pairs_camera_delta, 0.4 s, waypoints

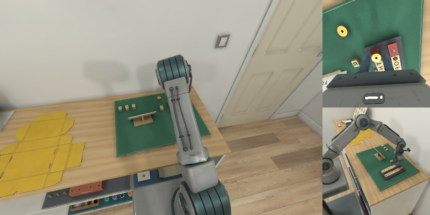R 75 -39 951, 1 69 73, 100 -4 3, 36. Base. Camera 718, 0 -69 -72

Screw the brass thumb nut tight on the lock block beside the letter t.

position x=+0 y=+0 z=+0 rotation rx=-0.5 ry=-35.6 rz=-37.2 | base forward=+0 left=+0 turn_left=+0.0
